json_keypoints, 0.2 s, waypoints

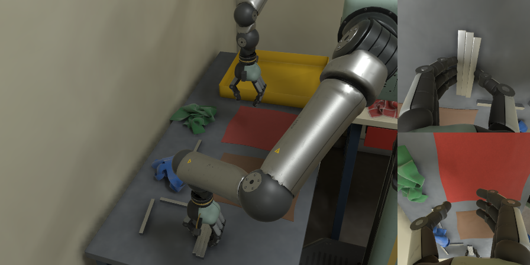R 439 -188 158, 0 1 -100, -100 0 0, 49, tips 0 -34 145, 23 32 146, 0 33 146, -23 33 146. L 421 337 18, 1 0 -100, 100 8 1, 31, tips 0 29 144, 23 -20 146, 0 -19 146, -23 -19 146. Base. Camera 96 1051 998, 32 -72 -61, -93 -35 -7
{"right": {"points": [439.0, -189.0, 278.1, 473.5, -187.8, 158.1, 404.4, -187.9, 158.1], "thumb": [0.0, -34.3, 144.8], "index": [23.0, 32.4, 146.3], "middle": [0.0, 32.6, 146.3], "ring": [-23.0, 32.6, 146.3]}, "left": {"points": [420.2, 337.2, 137.7, 446.3, 339.1, 17.8, 395.7, 335.0, 17.5], "thumb": [0.0, 29.0, 144.5], "index": [23.0, -19.6, 146.4], "middle": [0.0, -19.5, 146.4], "ring": [-23.0, -19.4, 146.4]}, "base": [0.0, 0.0, 0.000]}

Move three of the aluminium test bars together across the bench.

{"right": {"points": [439.1, -189.0, 278.1, 473.6, -187.8, 158.1, 404.4, -187.8, 158.1], "thumb": [0.0, -34.3, 144.9], "index": [23.0, 32.8, 146.4], "middle": [0.0, 32.9, 146.4], "ring": [-23.0, 33.0, 146.4]}, "left": {"points": [420.3, 337.5, 137.3, 439.0, 338.7, 17.4, 403.5, 335.9, 17.1], "thumb": [0.0, 12.8, 140.3], "index": [23.0, -10.9, 144.1], "middle": [0.0, -10.8, 144.2], "ring": [-23.0, -10.7, 144.2]}, "base": [-0.3, 0.1, 0.000]}
